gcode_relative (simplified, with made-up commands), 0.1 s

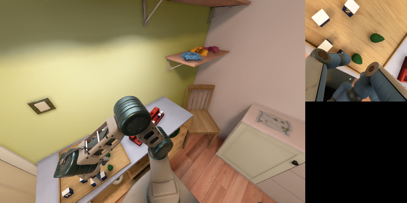R 369 199 941, 28 -15 -95, -18 -98 10, 32, tips 0 -26 158, -23 0 98, 0 24 157, -21 0 125. Base. Camera 6 108 1576, 61 -50 -62, -64 -77 0

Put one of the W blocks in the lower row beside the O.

G91 G1 X-4.6 Y15.4 Z-11.2 A1.3 B-1.0 C-3.9 S31.8
